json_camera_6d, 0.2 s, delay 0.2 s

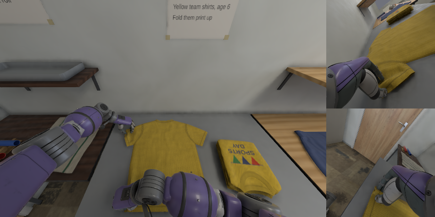R -135 382 427, 0 76 65, -100 0 0, 14, tips 14 31 124, 21 60 126, 4 59 126, -12 60 122. L -224 150 703, 0 77 64, -94 21 -25, 23, tips 15 -25 124, 21 -63 125, 4 -63 125, -12 -63 122. Base. Head 0 40. Camera 582, 0 -77 -64
{"right": {"position": [-0.135, 0.382, 0.427], "rotation": [-0.003, 0.647, -0.762, -1.000, -0.004, 0.000], "gripper": 0.014, "thumb": [0.014, 0.031, 0.124], "index": [0.021, 0.060, 0.126], "middle": [0.004, 0.059, 0.126], "ring": [-0.012, 0.060, 0.122]}, "left": {"position": [-0.224, 0.150, 0.703], "rotation": [0.328, 0.603, -0.727, -0.945, 0.213, -0.249], "gripper": 0.023, "thumb": [0.015, -0.025, 0.124], "index": [0.021, -0.063, 0.125], "middle": [0.004, -0.063, 0.125], "ring": [-0.012, -0.063, 0.122]}, "base": [0.000, 0.000, 0.000], "head": [-0.002, 0.700]}

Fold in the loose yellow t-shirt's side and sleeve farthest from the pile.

{"right": {"position": [-0.131, 0.383, 0.429], "rotation": [-0.003, 0.646, -0.763, -1.000, -0.005, 0.000], "gripper": 0.000, "thumb": [0.015, 0.039, 0.125], "index": [0.021, 0.051, 0.126], "middle": [0.004, 0.050, 0.126], "ring": [-0.012, 0.051, 0.122]}, "left": {"position": [-0.219, 0.152, 0.706], "rotation": [0.326, 0.603, -0.728, -0.945, 0.211, -0.249], "gripper": 0.010, "thumb": [0.015, -0.031, 0.124], "index": [0.021, -0.055, 0.125], "middle": [0.004, -0.056, 0.125], "ring": [-0.012, -0.055, 0.122]}, "base": [0.000, 0.000, 0.000], "head": [-0.002, 0.700]}
